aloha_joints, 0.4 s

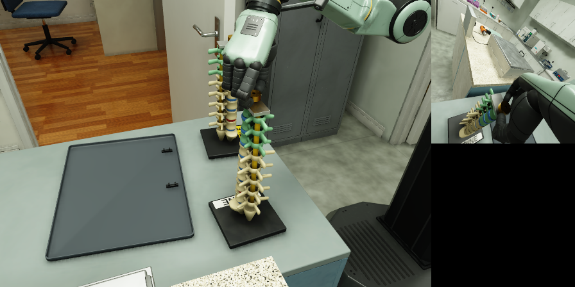R joints 3 30 88 26 -90 -40, 711 68 341, 1 0 -100, 72 69 0, 17, tips 23 31 128, 23 82 131, 8 52 89, -13 49 79. Torso joints 841. Base. Camera 974 610 686, -26 -75 -60, -95 32 0
[0.054, 0.524, 1.538, 0.451, -1.578, -0.700, 0.15, 0.023, 0.031, 0.128, 0.023, 0.082, 0.131, 0.008, 0.052, 0.089, -0.013, 0.049, 0.079, 0.841, 0.000, 0.000, 0.000]

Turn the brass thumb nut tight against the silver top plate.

[0.088, 0.724, 1.174, 0.666, -1.783, -1.314, 0.15, 0.023, 0.031, 0.128, 0.023, 0.082, 0.131, 0.008, 0.052, 0.089, -0.013, 0.049, 0.080, 0.841, 0.000, 0.000, 0.000]
